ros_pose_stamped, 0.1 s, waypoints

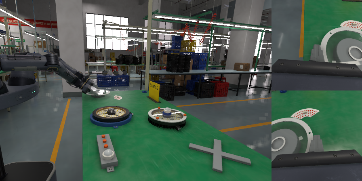R 568 273 47, 82 6 -57, 8 -100 0, 0. L 548 517 47, 82 8 -57, 9 -100 -1, 0. Base. Camera 779 -1024 385, 9 97 -22, 100 -9 3
right_pose: {position: {x: 0.5677, y: 0.2734, z: 0.0472}, orientation: {x: -0.885, y: -0.035, z: -0.464, w: 0.017}}
right_gripper: {position: 0.0000}
left_pose: {position: {x: 0.5478, y: 0.5166, z: 0.0471}, orientation: {x: -0.886, y: -0.038, z: -0.462, w: 0.023}}
left_gripper: {position: 0.0000}
base: {forward: 0.0000, left: 0.0000, turn_left: 0.000}

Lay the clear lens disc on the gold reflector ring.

right_pose: {position: {x: 0.5671, y: 0.2805, z: 0.0468}, orientation: {x: -0.887, y: -0.035, z: -0.461, w: 0.019}}
left_pose: {position: {x: 0.5484, y: 0.5099, z: 0.0472}, orientation: {x: -0.886, y: -0.038, z: -0.462, w: 0.023}}
base: {forward: -0.0005, left: 0.0001, turn_left: 0.000}
